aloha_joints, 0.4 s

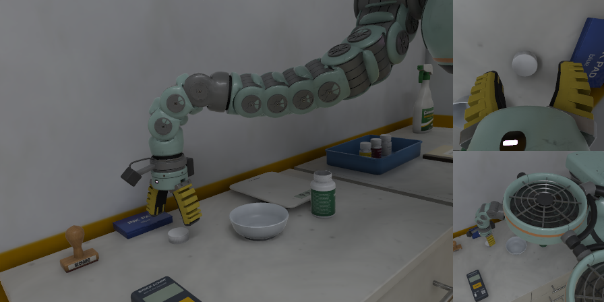R joints -89 20 20 9 19 -33 -48, 472 403 53, 0 1 -100, 97 25 1, 67. Torso joints 673. Camera -140 748 350, 76 -61 -24, -64 -77 -7
[-1.556, 0.353, 0.350, 0.153, 0.329, -0.585, -0.838, 0.77, 0.673]

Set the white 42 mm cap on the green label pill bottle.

[-1.558, 0.355, 0.350, 0.150, 0.324, -0.584, -0.840, 0.76, 0.669]
